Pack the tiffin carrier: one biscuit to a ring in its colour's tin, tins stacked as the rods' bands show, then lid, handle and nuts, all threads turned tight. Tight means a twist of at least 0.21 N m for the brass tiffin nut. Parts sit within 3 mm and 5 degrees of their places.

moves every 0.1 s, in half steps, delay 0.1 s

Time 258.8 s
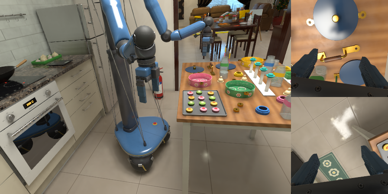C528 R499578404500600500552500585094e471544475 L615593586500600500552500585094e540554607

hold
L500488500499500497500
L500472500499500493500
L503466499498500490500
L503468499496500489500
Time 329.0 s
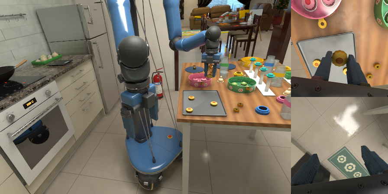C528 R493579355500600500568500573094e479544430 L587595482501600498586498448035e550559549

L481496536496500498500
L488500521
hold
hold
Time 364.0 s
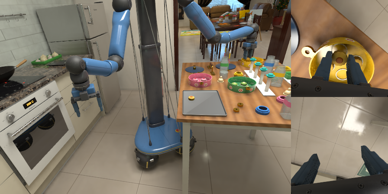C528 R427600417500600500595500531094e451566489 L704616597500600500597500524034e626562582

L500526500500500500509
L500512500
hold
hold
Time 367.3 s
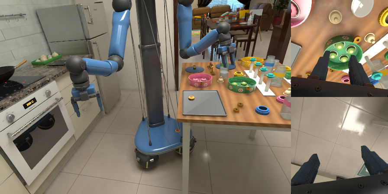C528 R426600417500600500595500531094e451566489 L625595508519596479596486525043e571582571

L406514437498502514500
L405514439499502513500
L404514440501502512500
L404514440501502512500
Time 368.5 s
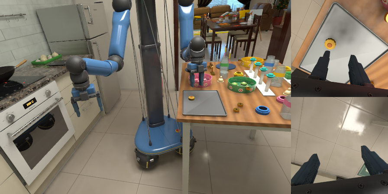C528 R426600417500600500595500531094e451566489 L564607470500599490597502524043e569579550

L484542492511500501500
L496524498504500500500
L499506502
hold
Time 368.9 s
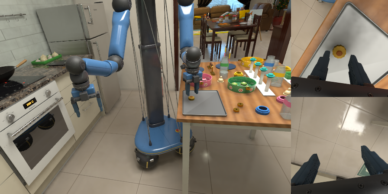C528 R426601417500600500595500531094e451566489 L559616468500600500597500524043e567578544

hold
L498508499
L498518499501502503500
L499526502
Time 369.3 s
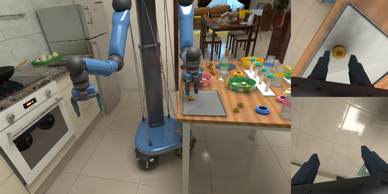C528 R426601417500600500595500531094e451566489 L559616468500600500597500524043e567578545

L501528503
L499522502
L500516500
L500508500
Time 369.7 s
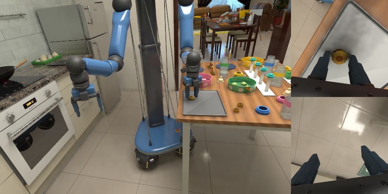C528 R427600417500600500595500531094e451566489 L558622468499600501597501523043e567578546

hold
L500500500500500500490
hold
hold
hold
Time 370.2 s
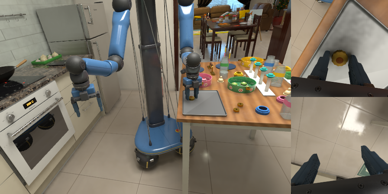C528 R426600417500600500595500531094e451566489 L558623468499600501597501523043e567578546

hold
hold
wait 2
L501482503
L501460503498500499500
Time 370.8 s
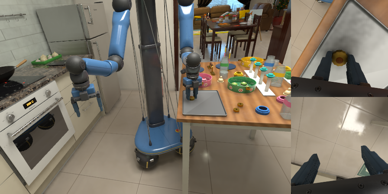C528 R426600417500600500595500531094e451566489 L558623468499600501597501523035e567578546

L504434500491500500500
L508416502481498502500
L518408508472498503500
L531408514467500500500
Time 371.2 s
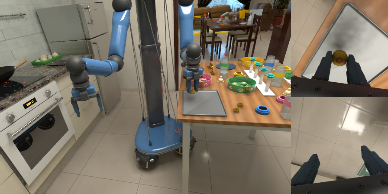C528 R426601417500600500595500531094e451565489 L559610468499600493597503523035e568578547

L546420524470498499500
L559436534475498497500
L570456543481498493500
L580472552486496491500
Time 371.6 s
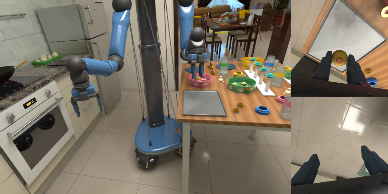C528 R426600417500600500595500531094e451565489 L569592473499596471597508523035e570581556

L586486557493496490500
L589494561497496488500
L591500562500494487500
L592502562501494487500
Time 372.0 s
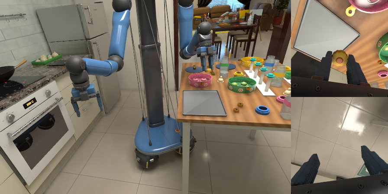C528 R427600417500600500595500531094e451565489 L587588485506593464597503525035e571582569

L592500564502494486500
L592500564505494485500
L592502564507494485500
L592502564508494488500
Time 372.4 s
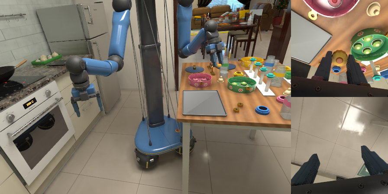C528 R427600417500600500595500531094e451565489 L608588499517592466595493529035e568582576

L592500564509494489500
L592500564512494488500
L591502566511494490500
L593502567512494492500
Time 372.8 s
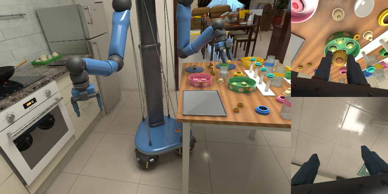C528 R426600417500600500595500531094e451565489 L628588513526593472593484532035e568582575

L593502567514494493500
L591500566513494495500
L588500567512494497500
L589500565511494496500
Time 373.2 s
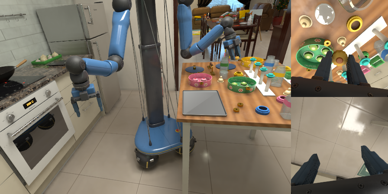C528 R426600417500600500595500531094e451566489 L647588528531593481591477534035e574582570

L589500565510494498500
L591500566511496501500
L589502565510496502500
L588502567509496504500
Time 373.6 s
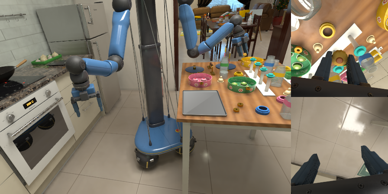C528 R426601417500600500595500531094e451565489 L667588542532594489590474535035e587580567

L586500566508496506500
L587500564507496508500
L587500564507496510500
L585502563507496514500
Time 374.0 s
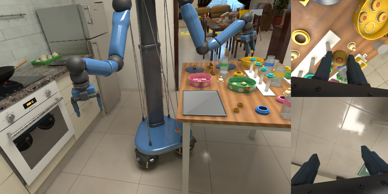C528 R427600417500600500595500531094e451565489 L686588556527596496590476537035e604575568

L583508564506496520500
L580518561504498526500
L570532554501498527500
L558546546502498525500
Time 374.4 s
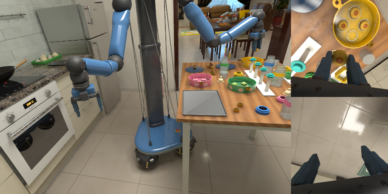C528 R426601417500600500595500531094e451565489 L704591570512599500592489538035e624564572

L545560536501498516500
L533570524
L518564513
L506546505
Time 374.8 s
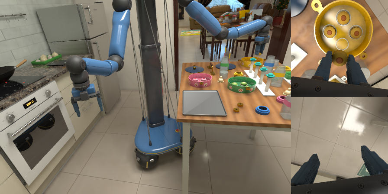C528 R427600417500600500595500531094e451565489 L714604578499600500592501539035e636554575

L502524501
hold
hold
L500500500
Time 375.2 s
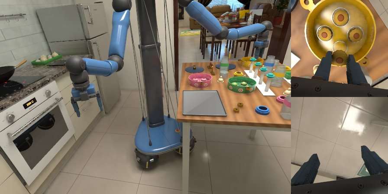C528 R427600417500600500595500531094e451565489 L715610579500600500592500539035e636554575

L500502500
L500516500
L500532500
L499544502
L499550502
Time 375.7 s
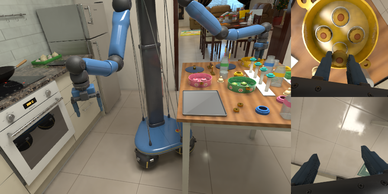C528 R426600417500600500595500531094e451566489 L715614579500600500592500539035e636554575

L500542500
L502526501500500500508
L500512500
hold
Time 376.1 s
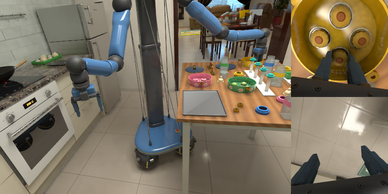C528 R427600417500600500595500531094e451566489 L715623579500600500592500539035e637553575

hold
hold
hold
L502486501
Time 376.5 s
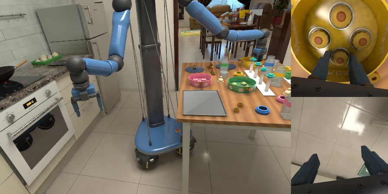C528 R427600417500600500595500531094e451566489 L715623579500600500592500539043e636553575

L502470501
L500454500
L497446501
L498452499
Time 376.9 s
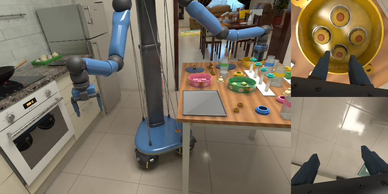C528 R427600417500600500595500531094e451566489 L716616579500600500592500539043e636554575

L500466500
L502482501
hold
L500500500
